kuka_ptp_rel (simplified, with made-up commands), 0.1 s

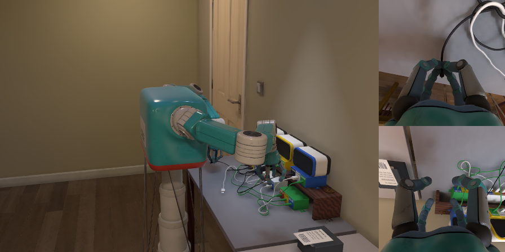R joints 43 84 -45 135 78 -81 11, 349 -331 215, 16 2 -99, 62 78 12, 55, tips 0 -34 123, 34 0 123, 0 34 123, -34 0 123. L joints 61 67 -93 126 66 -66 -132, 298 282 65, -6 1 -100, 87 -48 -6, 4, tips 0 6 120, 7 0 121, 0 -12 122, -12 0 122. Torso joints 508. Base. Camera -276 -1568 816, 22 94 -27, 97 -23 -1

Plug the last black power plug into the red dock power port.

R: PTP_REL {A1 0.04, A2 -0.07, A3 -0.02, A4 0.01, A5 -0.02, A6 -0.07, A7 0.06}
L: PTP_REL {A1 0.45, A2 0.11, A3 0.50, A4 -0.95, A5 0.76, A6 0.11, A7 6.04}
L: GRIP(0.0)
